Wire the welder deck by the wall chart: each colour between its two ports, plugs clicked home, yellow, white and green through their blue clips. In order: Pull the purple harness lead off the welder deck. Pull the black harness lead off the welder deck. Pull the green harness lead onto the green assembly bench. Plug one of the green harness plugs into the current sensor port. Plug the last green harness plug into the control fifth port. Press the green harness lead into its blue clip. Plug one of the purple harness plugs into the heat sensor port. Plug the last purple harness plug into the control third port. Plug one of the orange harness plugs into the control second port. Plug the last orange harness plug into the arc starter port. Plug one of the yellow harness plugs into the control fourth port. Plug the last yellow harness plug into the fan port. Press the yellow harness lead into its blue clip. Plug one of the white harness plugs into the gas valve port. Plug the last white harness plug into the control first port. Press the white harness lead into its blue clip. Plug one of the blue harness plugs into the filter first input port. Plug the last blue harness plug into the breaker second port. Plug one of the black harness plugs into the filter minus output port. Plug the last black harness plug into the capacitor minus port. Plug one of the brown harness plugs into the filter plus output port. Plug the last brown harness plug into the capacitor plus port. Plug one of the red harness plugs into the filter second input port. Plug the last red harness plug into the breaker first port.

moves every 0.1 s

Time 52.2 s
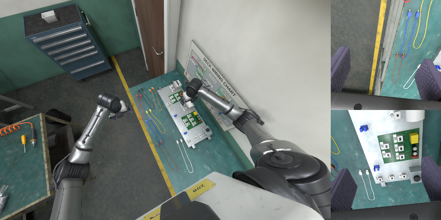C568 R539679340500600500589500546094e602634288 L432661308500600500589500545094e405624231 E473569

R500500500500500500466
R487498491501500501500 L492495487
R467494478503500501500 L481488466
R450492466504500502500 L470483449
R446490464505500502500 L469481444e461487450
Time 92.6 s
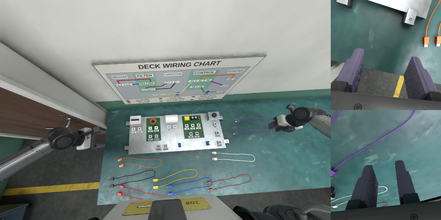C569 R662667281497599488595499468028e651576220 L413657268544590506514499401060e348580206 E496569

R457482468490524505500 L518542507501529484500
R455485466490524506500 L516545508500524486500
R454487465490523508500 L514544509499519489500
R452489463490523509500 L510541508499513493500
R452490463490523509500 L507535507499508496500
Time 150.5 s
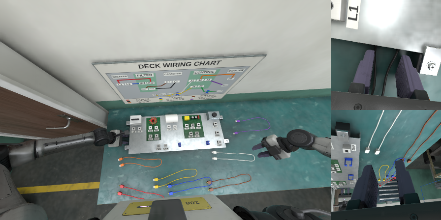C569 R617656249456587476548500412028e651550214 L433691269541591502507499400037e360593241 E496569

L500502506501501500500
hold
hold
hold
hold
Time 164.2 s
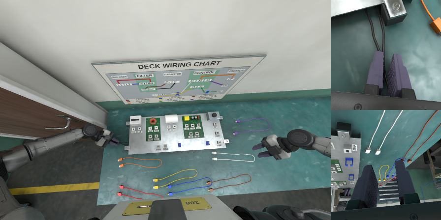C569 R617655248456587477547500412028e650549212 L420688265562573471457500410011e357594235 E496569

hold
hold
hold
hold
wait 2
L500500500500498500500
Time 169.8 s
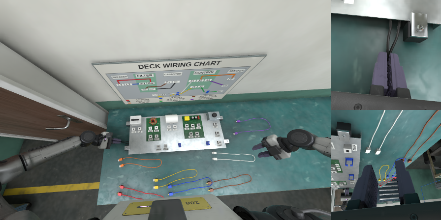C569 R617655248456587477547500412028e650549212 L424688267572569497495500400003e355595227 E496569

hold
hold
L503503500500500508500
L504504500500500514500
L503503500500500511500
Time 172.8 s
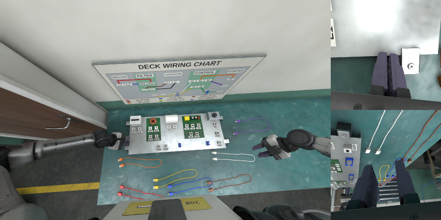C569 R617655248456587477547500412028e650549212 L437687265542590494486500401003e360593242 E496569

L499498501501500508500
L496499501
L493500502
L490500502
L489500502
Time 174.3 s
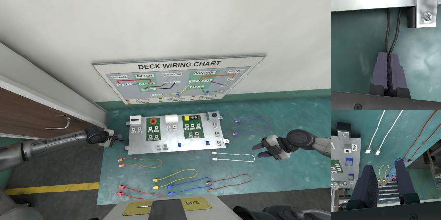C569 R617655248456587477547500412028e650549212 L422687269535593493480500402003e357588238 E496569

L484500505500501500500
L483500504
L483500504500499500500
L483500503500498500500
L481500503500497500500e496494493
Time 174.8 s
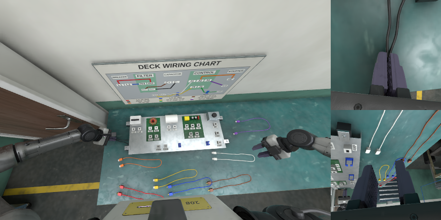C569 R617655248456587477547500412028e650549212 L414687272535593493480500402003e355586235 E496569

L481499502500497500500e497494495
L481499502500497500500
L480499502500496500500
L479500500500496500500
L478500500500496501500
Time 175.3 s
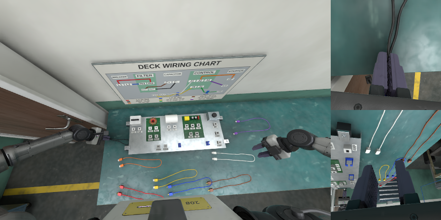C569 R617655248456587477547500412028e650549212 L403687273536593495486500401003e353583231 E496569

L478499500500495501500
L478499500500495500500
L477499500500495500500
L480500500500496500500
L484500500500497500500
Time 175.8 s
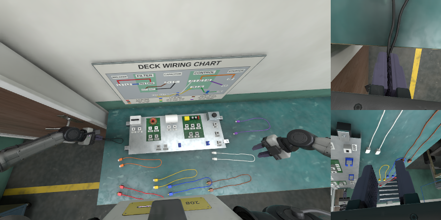C569 R617655248456587477547500412028e650549212 L392686273536593498495500400003e351582225 E496569

L491500499
hold
hold
hold
hold
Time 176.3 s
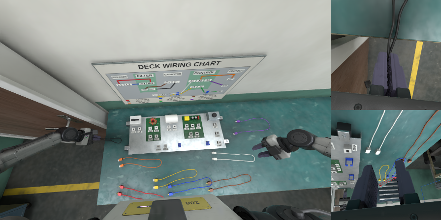C569 R617655248456587477547500412028e650549212 L389686273536593498496500400003e351581224 E496569

hold
hold
hold
hold
L508500500500499501500
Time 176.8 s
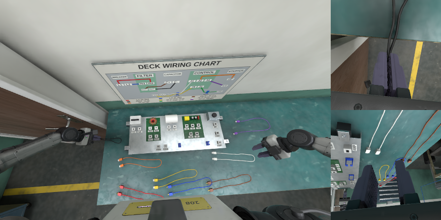C569 R617655248456587477547500412028e650549212 L389686273536593498496500400003e351581224 E496569

L516501500500498502500
L524501501501498504500
L529501500500499504500
L531501500500499505500e505503517
L531502500500499505500
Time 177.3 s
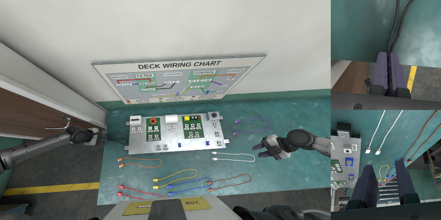C569 R617655248456587477547500412028e650549212 L401687272530595499499500400003e352583229 E496569

L531501500500499505500
L531502498500499505500
L530502499500499505500
L529501499500500504500
L527501499500500503500
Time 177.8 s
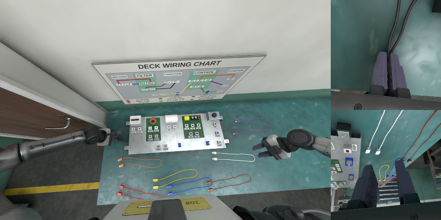C569 R617655248456587477547500412028e650549212 L417687272521598500500500400003e357587238 E496569

L525501499
L522501499
L518500499500500499500
L509501497500501492500
L501501495499502484500e494493491
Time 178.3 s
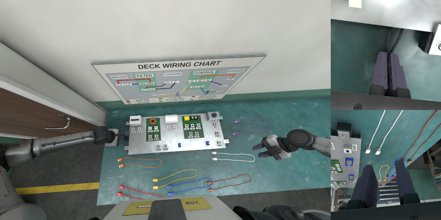C569 R617655248456587477547500412028e650549212 L427688271521598500500500400003e359591242 E496569

L496502493499502479500e492492487
L496501495500502478500e492497483
L496502495500502479500e493504480
L496501495500501481500
L497500497501501486500
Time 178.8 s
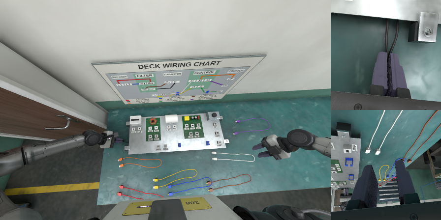C569 R617655248456587477547500412028e650549212 L425689268557582497496499400003e356591234 E496569

hold
L499501498500500498500
hold
hold
hold
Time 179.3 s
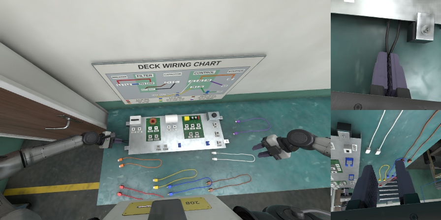C569 R617655248456587477547500412028e650549212 L425688268562578498496501400003e355592231 E496569

L500501499499501501537
hold
hold
L499501498500500500500
hold
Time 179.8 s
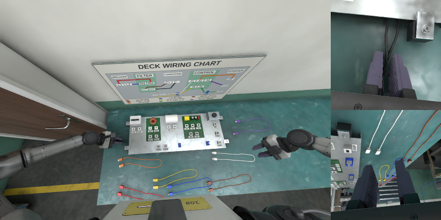C569 R617655248456587477547500412028e650549212 L425689268562579498496501400017e355592231 E496569

hold
hold
hold
hold
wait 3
L501500500500502499500
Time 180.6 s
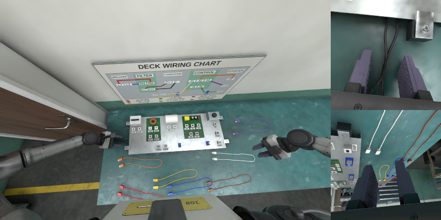C569 R617655248456587477547500412028e650549212 L425689268561579497495500400040e355592231 E496569

L502500499499509497500
L503499498499513495500
L502499499499509496500
hold
L500500500500501500500
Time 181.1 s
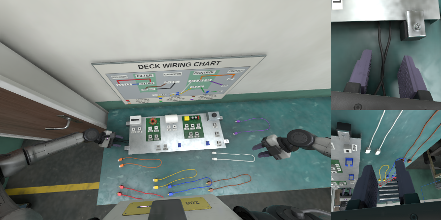C569 R617655248456587477547500412028e650549212 L425688267565575488482499402040e356594232 E496569

hold
hold
L505502500501497506487
L510503501502495513500e503491516
L515503501502494515500e507490525
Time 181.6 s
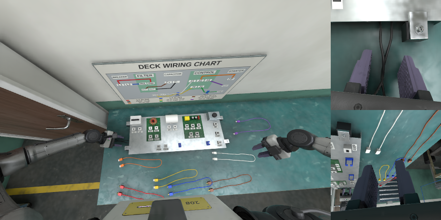C569 R617655248456587477547500412028e650549212 L426689267560579490484500401040e357592235 E496569

L518504501501494515500e509494526
L516504500501495514500
L500501498500500500500
hold
hold
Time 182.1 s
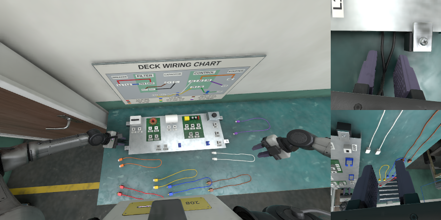C569 R617655248456587477547500412028e650549212 L429689267552585494488500401027e358591239 E496569

hold
hold
L502500502500496502497
L504500503500493505500
L507501502500494507500
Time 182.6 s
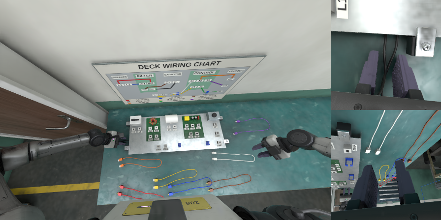C569 R617655248456587477547500412028e650549212 L430689268548588497495500400024e358591240 E496569

L508502501500497508500
L509502500500499507500e506503511
L507503501500500506500
hold
L503502500500500501500
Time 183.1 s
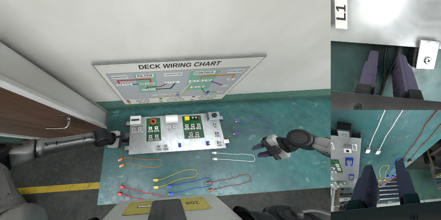C569 R617655248456587477547500412028e650549212 L433690268539592498496500400024e361592243 E496569

hold
hold
L502502500500500499476
hold
hold
hold
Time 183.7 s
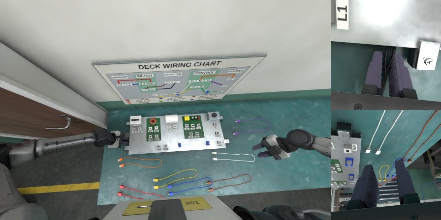C569 R617655248456587477547500412028e650549212 L433690269539592499497500400010e361592243 E496569

hold
hold
hold
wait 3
L500501499500500498500
L498500498499500496500
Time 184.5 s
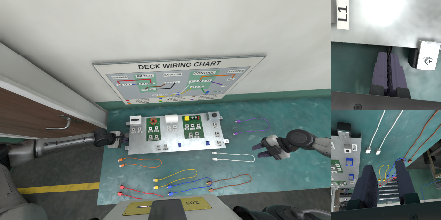C569 R617655248456587477547500412028e650549212 L433690269540591499497500400003e360592243 E496569

L496499497499501490500
L493498497499501485500e494497488
L493498499500500483500e493505480
L494498500500500485500e494509479
L497498501500500490500
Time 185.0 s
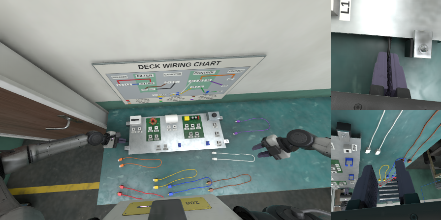C569 R617655248456587477547500412028e650549212 L431689268560580497495499400003e357593236 E496569

hold
L500500500
hold
L500500500500501500500
L501500501500505500500
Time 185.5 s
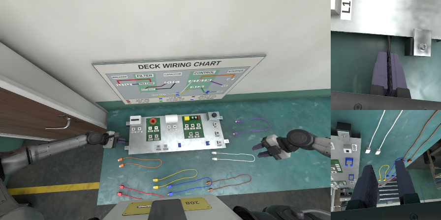C569 R617655248456587477547500412028e650549212 L430689268563578496495499400003e357593235 E496569

L502500501500511500500
L503500501500515500500
L503500500500516500500
L504500500500510500500
L506500499500504500500
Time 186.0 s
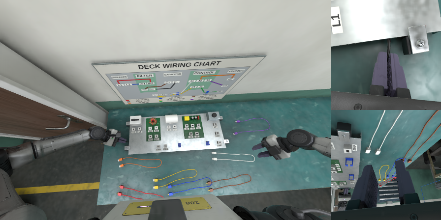C569 R617655248456587477547500412028e650549212 L432689268561578483473499404003e359595239 E496569

L508500498
L508500497
L507500498
L505500499
L503500499
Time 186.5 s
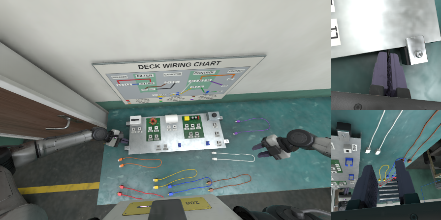C569 R617655248456587477547500412028e650549212 L435689267560578483473499404003e360596240 E496569

hold
hold
hold
L500500500500500500511
hold
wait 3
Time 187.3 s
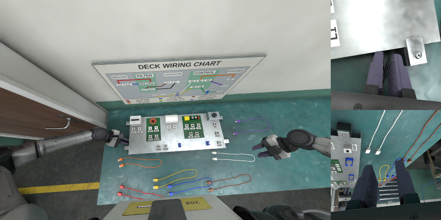C569 R617655248456587477547500412028e650549212 L435689267560578483473499404014e360596240 E496569

hold
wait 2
L498500501
L495500502
L492500502500501499500e499498499
L491500502
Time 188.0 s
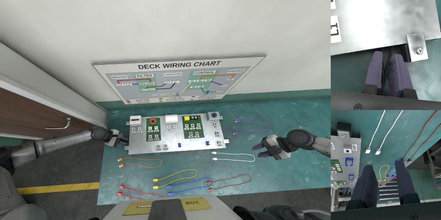C569 R617655248456587477547500412028e650549212 L434689268561577482473500404014e360595240 E496569

L490500503
L490500503500501499500
L490500502500502499500
L491500502
hold
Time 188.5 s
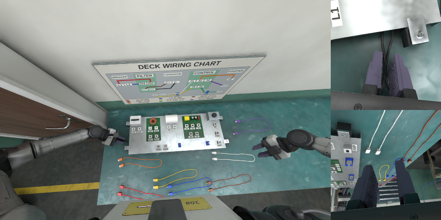C569 R617655248456587477547500412028e650549212 L429689269561577481471500404014e359595238 E496569

hold
hold
L500500500
hold
L500500500500500500516
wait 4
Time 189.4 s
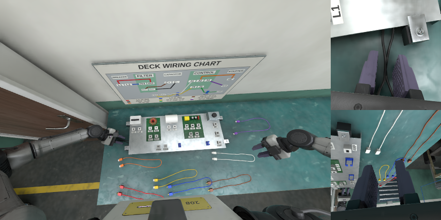C569 R617655248456587477547500412028e650549212 L428689269561577481471500404029e359595238 E496569

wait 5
L500501500
hold
hold
L500501500500500500470
hold
hold
hold
hold
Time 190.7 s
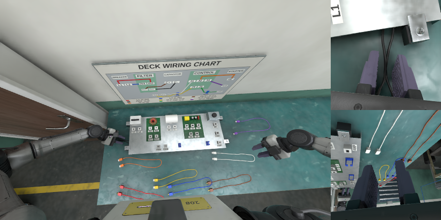C569 R617655248456587477547500412028e650549212 L428689269561577481471500404018e359595238 E496569

hold
hold
hold
hold
hold
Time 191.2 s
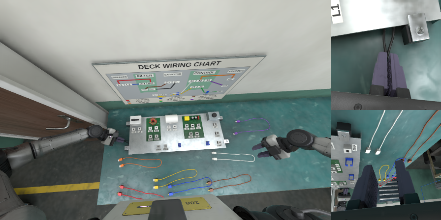C569 R617655248456587477547500412028e650549212 L428689269561577481471500404003e359595238 E496569

hold
hold
L503500499
L505500499
L508500498
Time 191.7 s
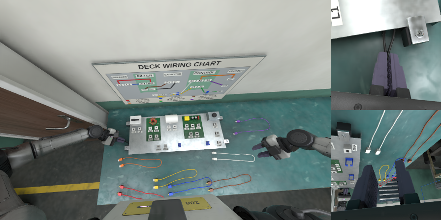C569 R617655248456587477547500412028e650549212 L429689269561577481471500404003e359595238 E496569

L509500498
L509500497
L508499498
L509500497
L509500498
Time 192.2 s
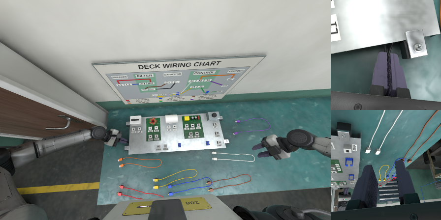C569 R617655248456587477547500412028e650549212 L433689268561577481471500404003e360596239 E496569

L507500498
L506500498
hold
hold
hold
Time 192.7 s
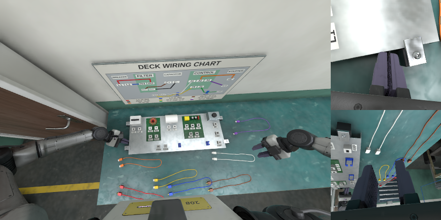C569 R617655248456587477547500412028e650549212 L436689267561577481471500404003e360596240 E496569

L500499501501498501500
L500498501501496501500e499495502
L500498501501496502500
L500498501500496502500
hold
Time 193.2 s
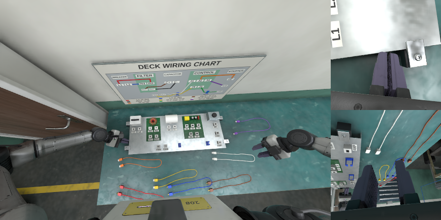C569 R617655248456587477547500412028e650549212 L436688267560578486476500403003e360594241 E496569

L500499500
hold
hold
hold
hold
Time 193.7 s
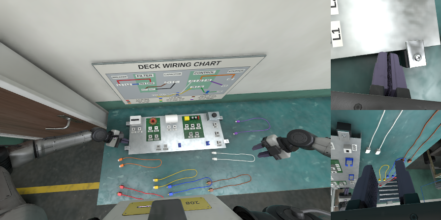C569 R617655248456587477547500412028e650549212 L436687267560578486477500403003e360594241 E496569

hold
hold
hold
hold
L499500501500497500500
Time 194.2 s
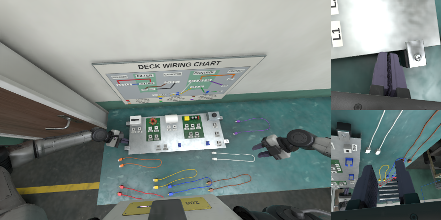C569 R617655248456587477547500412028e650549212 L436687267560578486477500403003e360594241 E496569

L499501502500494499500
L499501503500493498500
L499501503500493498500
L499500502
hold
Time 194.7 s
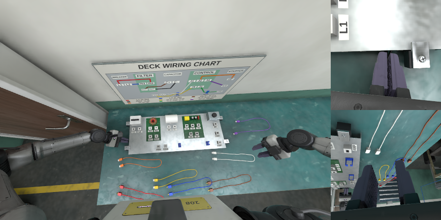C569 R617655248456587477547500412028e650549212 L435688268563577492487500401003e359594239 E496569

hold
hold
hold
hold
hold
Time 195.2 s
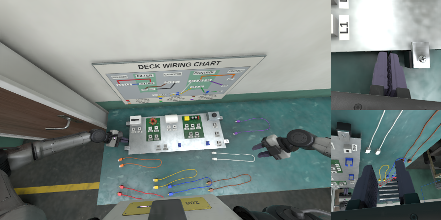C569 R617655248456587477547500412028e650549212 L435688269563577492487500401003e359594239 E496569

L501499500
hold
hold
hold
L498500501
L496500501
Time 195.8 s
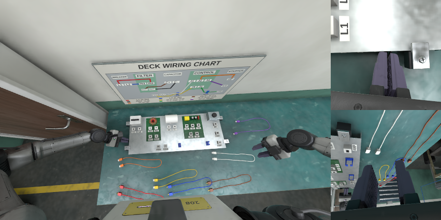C569 R617655248456587477547500412028e650549212 L435687269563577492486500401003e359594239 E496569

L493500501
L492501500
L491501501500499500500
L491500501
L491500501
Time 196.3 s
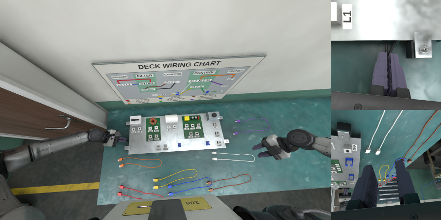C569 R617655248456587477547500412028e650549212 L432688269563577492487500401003e358594236 E496569

L492500501
L492500501500499500500
L491500501
L490500501
L491500502500499500500
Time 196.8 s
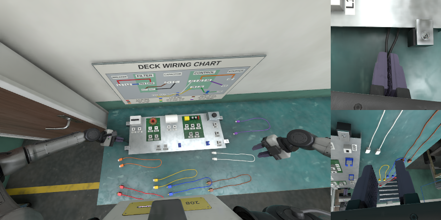C569 R617655248456587477547500412028e650549212 L427688270563577493488500401003e357593234 E496569

L492500502
L494500501
L496500500
hold
hold
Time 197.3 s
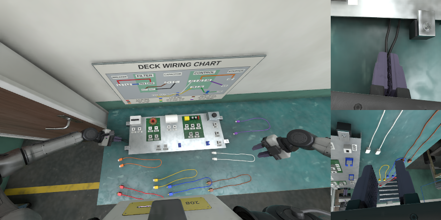C569 R617655248456587477547500412028e650549212 L424688270564577493489500401003e356593232 E496569

hold
L496500501500499500500
L492500501500498500500
L487500501500498500500
L484500501500498500500
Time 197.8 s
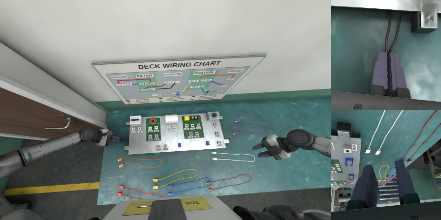C569 R617655248456587477547500412028e650549212 L420688271564577495491500400003e355592231 E496569

L482500500500497500500
L482500500500497500500
L481500500500497500500e497494494
L482500499500496500500
L480500499500495500500
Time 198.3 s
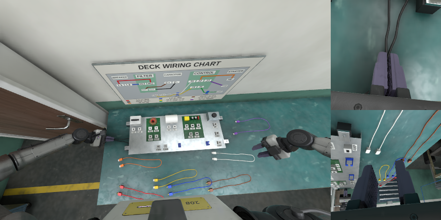C569 R617655248456587477547500412028e650550212 L412688271564577498497501400003e353590227 E496569

L479501497500495500500
L478500496500495500500
L478500496500495500500
L477500494500495500500
L476500493500494500500
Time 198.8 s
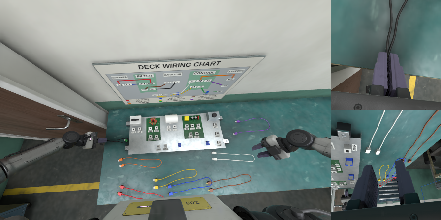C569 R617655248456587477547500412028e650550212 L399688269564577505507500400003e351588220 E496569

L475500492500494501500
L475499492500494500500
L474499492500495500500
L474500492500496500500
L474500492500497500500
